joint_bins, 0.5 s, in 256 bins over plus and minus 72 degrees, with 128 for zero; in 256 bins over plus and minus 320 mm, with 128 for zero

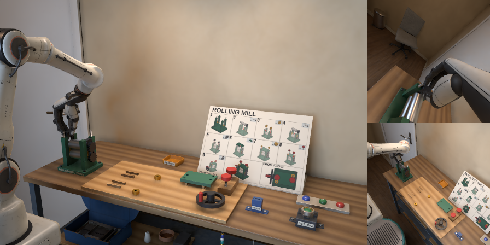R joints -6 12 102 25 75 -126, 566 206 166, 9 6 -99, 1 100 7, 13, tips 21 51 175, 33 84 177, 8 86 177, -15 61 79, -31 59 72. Torso joints 501. Base. Camera -478 -842 609, 87 41 -28, 43 -90 0

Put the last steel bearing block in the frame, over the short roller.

128 129 130 130 125 126 0 128 127 129 128 129 128 128 129 128 128 128 128 128 128 128 128 128 128 128
